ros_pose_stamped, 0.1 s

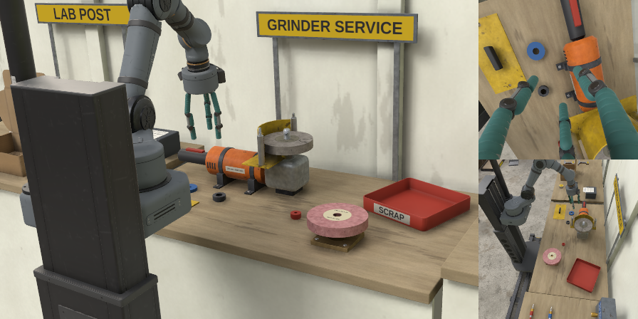R 557 179 188, 14 6 -99, 89 43 15, 70. Camera -928 -972 753, 77 54 -33, 55 -83 -6
pose: {position: {x: 0.5574, y: 0.1787, z: 0.1882}, orientation: {x: 0.532, y: 0.843, z: 0.061, w: 0.045}}
gripper: {position: 0.0703}

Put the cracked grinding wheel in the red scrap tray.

pose: {position: {x: 0.5756, y: 0.1369, z: 0.2172}, orientation: {x: 0.577, y: 0.807, z: 0.101, w: 0.079}}
